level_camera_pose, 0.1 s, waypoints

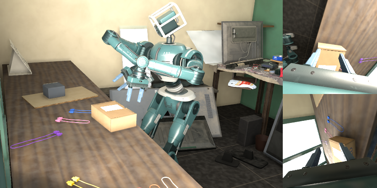R -133 548 1829, -73 50 -47, 41 87 29, 60. L -22 541 1541, -19 98 -12, -82 -22 -53, 60. Base. Camera 1516, 1 31 95, 100 -3 0
R467637707427550453541587529060 L495635635481598488418478447060 B500500500

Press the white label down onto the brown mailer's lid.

R467637707427550453541587528060 L497635634482598488418478447060
